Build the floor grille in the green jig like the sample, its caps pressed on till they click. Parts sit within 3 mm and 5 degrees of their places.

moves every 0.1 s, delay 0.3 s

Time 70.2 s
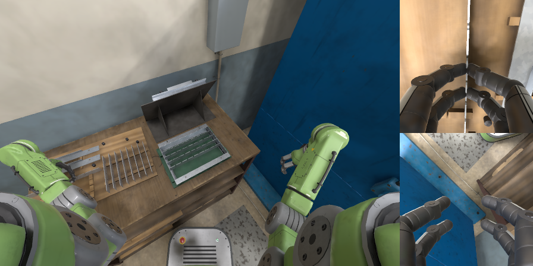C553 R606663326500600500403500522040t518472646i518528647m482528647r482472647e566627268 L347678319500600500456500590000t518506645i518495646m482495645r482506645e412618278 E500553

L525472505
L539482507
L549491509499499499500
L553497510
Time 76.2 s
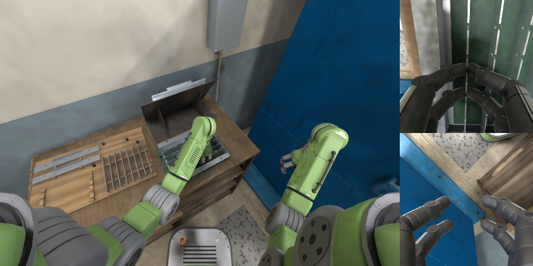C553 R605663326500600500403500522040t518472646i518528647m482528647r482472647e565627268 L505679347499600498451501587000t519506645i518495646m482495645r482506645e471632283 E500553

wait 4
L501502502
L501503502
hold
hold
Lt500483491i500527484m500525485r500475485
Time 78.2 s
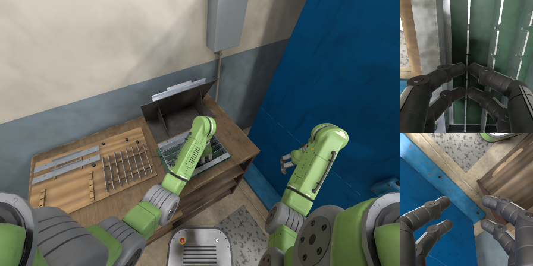C553 R605663326500600500403500522040t518472646i518528647m482528647r482472647e565627268 L505675347499600499450501587002t519510645i518491646m482491645r482509645e471631283 E500553

Re497501497 L468489504499478500500t500502501m500498501r500502501e484495493
L458495504499474500500
L452499504500472501500
L450502504500471501500m500499500
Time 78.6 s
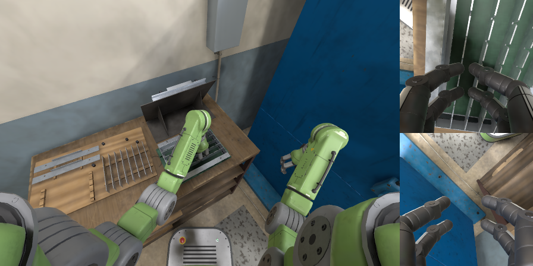C553 R605664326500600499403500522040t518472646i518528647m482528647r482472647e565628268 L493668348501600499427501569006t519511646i518489647m482489646r482511646e468630283 E500553

L450501505500470501500
L450501505500470501500
L451502505500470501500
L450502505500470501500
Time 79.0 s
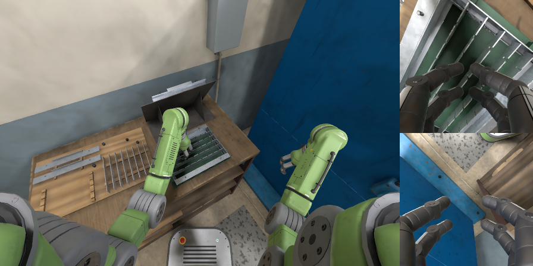C553 R605664326500600500403500522040t518472646i518528647m482528647r482472647e565628268 L471668350501600500405501531007t519512647i518489647m482488646r482511646e460631280 E500553

L450501504500471501500
L453501504500472501500
L457502504500474501500
L464503504499479501500
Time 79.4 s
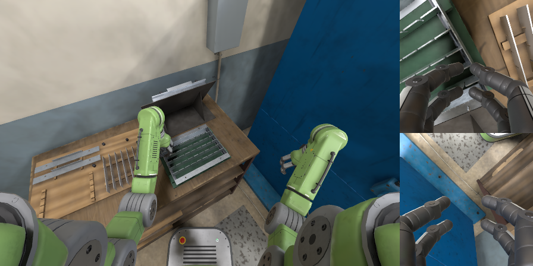C553 R606664326500600500403500522040t518472646i518528647m482528647r482472647e565628268 L452668351501600500400501492007t519512647i518489647m482488646r482511646e453633280 E500553

L473505503499484501500
L481507502500490501500
L488508502500495501500
L494505502
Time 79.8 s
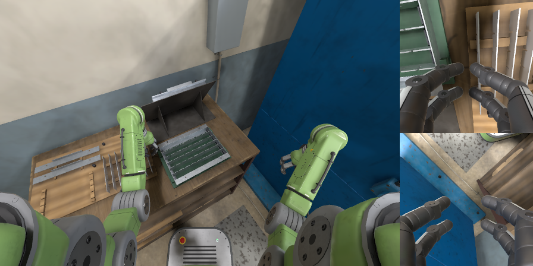C553 R606664326500600500403500522040t518472646i518528647m482528647r482472647e566628268 L436669352501600499408501460007t519512647i518489647m482488646r482511646e449633282 E500553

Le500483491
L501501501
hold
L501503501
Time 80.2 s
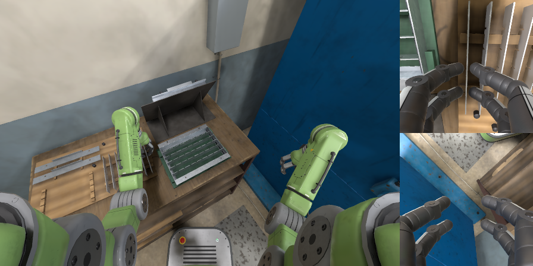C553 R606664326500600500403500522040t518472646i518528647m482528647r482472647e566628268 L432671352500600499410500456007t519512647i518489647m482488646r482511646e447634283 E500553

L501510501
L500518501
L501520501
L501518502
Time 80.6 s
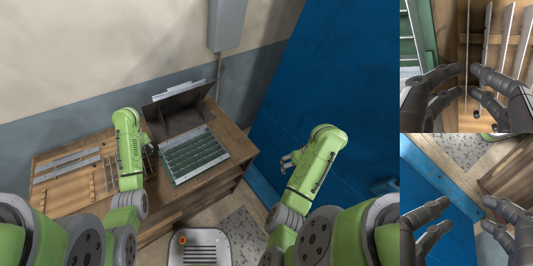C553 R606664326500600500403500522040t518472646i518528647m482528647r482472647e565628268 L432674352500600499410500456007t519512647i518489647m482488646r482511646e447635282 E500553

L501514501
L501509501
L501504501
L501502501
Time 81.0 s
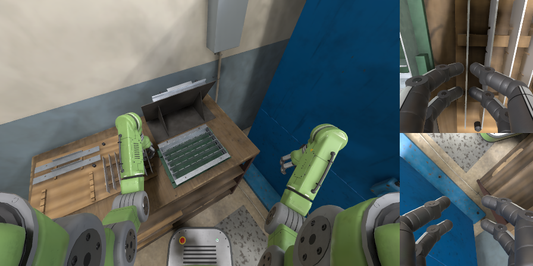C553 R606664326500600500403500522040t518472646i518528647m482528647r482472647e566628268 L432680352500600499410500456007t519512647i518489647m482488646r482511646e448637281 E500553

hold
Lt500497500i500503500m500502500r500498500
Lt500494500i500505500m500505500r500496500
Li500505500
Lt500495500i500505500m500505500r500496500
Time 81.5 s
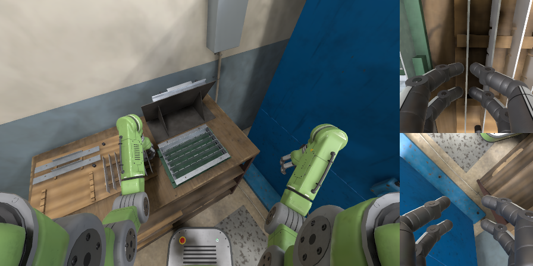C553 R606664326500600500403500522040t518472646i518528647m482528647r482472647e565628268 L432681352500600500410500456005t519510647i518490647m482489646r482511646e448638281 E500553

Lt500500499i500501499m500502500r500496500
Lt499488494i500517491m500516492r500485493
Lt499476486i500532479m500531480r500470481
Lt500469479i500542468m500541468r500460469
hold
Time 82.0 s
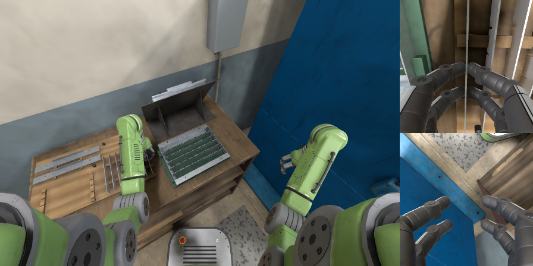C553 R606664326500600500403500522040t518472646i518528647m482528647r482472647e565628268 L432681352500600500410500456000t519508647i518492647m482492647r482507647e448638281 E500553

Lm500539470r500462471
hold
hold
hold
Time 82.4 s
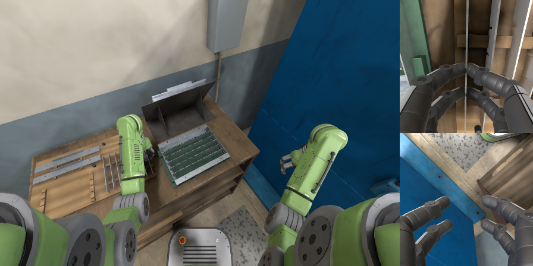C553 R606664326500600500403500522040t518472646i518528647m482528647r482472647e566628268 L432681352500600500410500456000t519505646i518494646m482494646r482505645e448638281 E500553

hold
L501500501
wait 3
L501489501
L501477501
L501469500
L502468497
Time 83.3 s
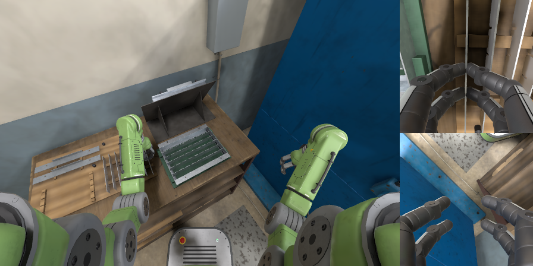C553 R606664326500600500403500522040t518472646i518528647m482528647r482472647e566628268 L432679352500600500410500456000t519505646i518494646m482494646r482505645e448637281 E500553

L508473488500499500500
L517482481
L531491490
L544498505
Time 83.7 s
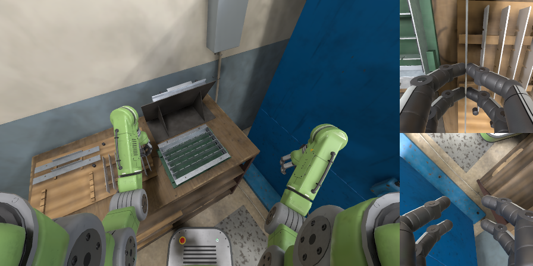C553 R606664326500600499403500522040t518472646i518528647m482528647r482472647e566628268 L433666349500600501410500455000t519505646i518494646m482494646r482505645e448632280 E500553

L550501515499499500500
L551502519
L550502520
L549501519500499500500
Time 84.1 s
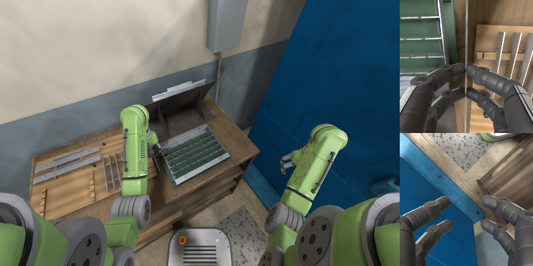C553 R606664326500600500403500522040t518472646i518528647m482528647r482472647e565628268 L452663350500600500411500454000t519505646i518494646m482494646r482505645e453629279 E500553

L549500518
L550500519
L550501520
L550502520501499499500
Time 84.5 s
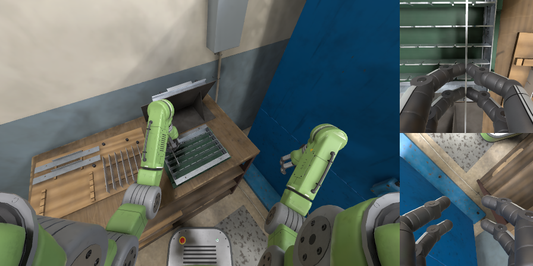C553 R606664326500600499403500522040t518472646i518528647m482528647r482472647e565628268 L471663357499600499411499454000t519505646i518494646m482494646r482505645e460628287 E500553

L549501520
L549501519
L549501519500499499500
L548503519t500472481r500462470
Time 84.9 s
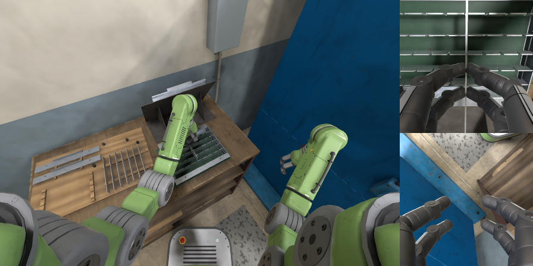C553 R605664326500600500403500522040t518472646i518528647m482528647r482472647e565628268 L492664364499600500412499453000t519505646i518494646m482494646r482505645e470626297 E500553

L545506518
L539510516
L525514512
L512515507
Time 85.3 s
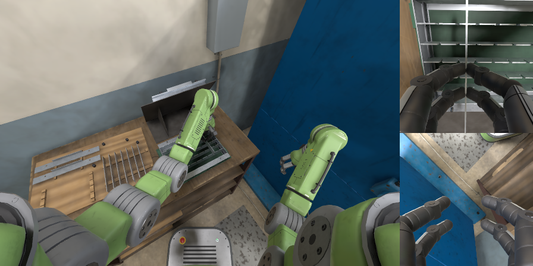C553 R605664326500600500403500522040t518472646i518528647m482528647r482472647e565628268 L512665372499600499412499452000t519505646i518494646m482494646r482505645e481618306 E500553

L504511504501499499500
Le495496494
hold
hold
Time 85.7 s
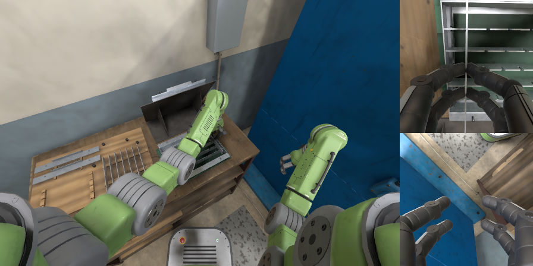C553 R605664326500600500403500522040t518472646i518528647m482528647r482472647e565628268 L519669374500600499413499451000t519505646i518494646m482494646r482505645e484615308 E500553

Le496494495
Le496494495
L501502502
L501503502
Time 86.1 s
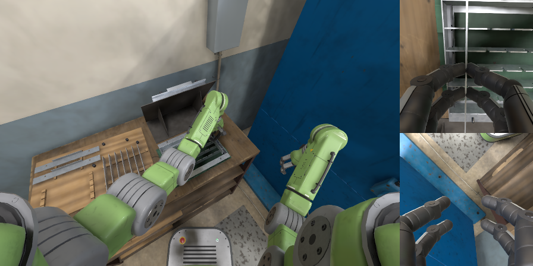C553 R605664326500600500403500522040t518472646i518528647m482528647r482472647e565628268 L519669374500600500413500451000t519505646i518494646m482494646r482505645e484615308 E500553

hold
hold
hold
L501503502500500499500
L501505502498500497500
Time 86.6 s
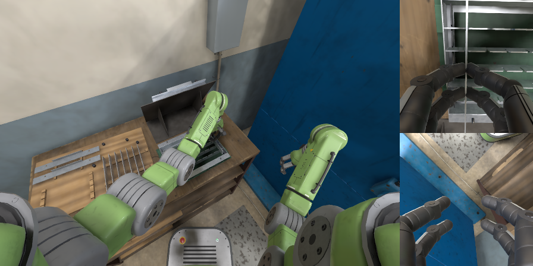C553 R605664326500600500403500522040t518472646i518528647m482528647r482472647e565628268 L519670374500600500413500451000t519505646i518494646m482494646r482505645e484615308 E500553

L501507502497500497500
L501507502498500498500
L501507502
L501506503
L501505504
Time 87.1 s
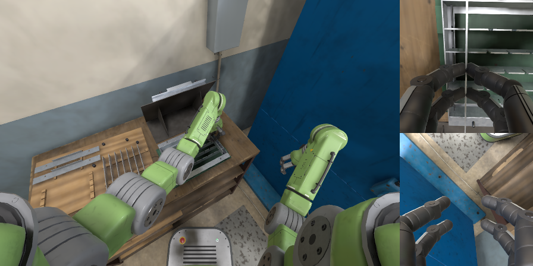C553 R605664326500600500403500522040t518472646i518528647m482528647r482472647e565628268 L518672374504600497413502451000t519505646i518494646m482494646r482505645e483615309 E500553

L500504504
L500504504
L500505503
L500506503501500500500
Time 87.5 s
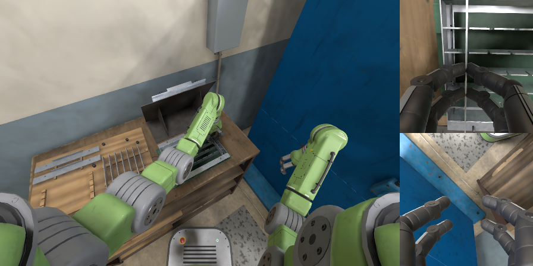C553 R605664326500600500403500522040t518472646i518528647m482528647r482472647e565628268 L518673375504600497413502451000t519505646i518494646m482494646r482505645e483615309 E500553

L501507502502500501500
L501507502
L502506501502500501500
L502507501502500501500
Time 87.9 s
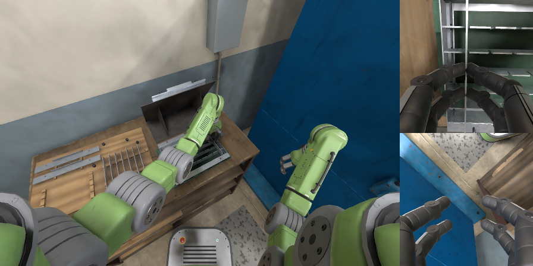C553 R605664326500600500403500522040t518472646i518528647m482528647r482472647e565628268 L518675375504600498413502451000t519505646i518494646m482494645r482505645e483616309 E500553

L502508501
L501508501
L501507502
L501507502
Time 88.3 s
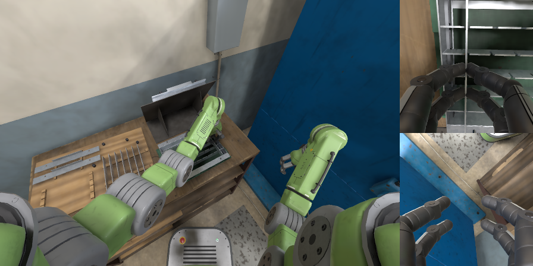C553 R605664326500600500403500522040t518472646i518528647m482528647r482472647e565628268 L518677375503600501413503451000t519505646i518494646m482494645r482505645e483617307 E500553

L502506502
L502506502
L501506502
L501505501
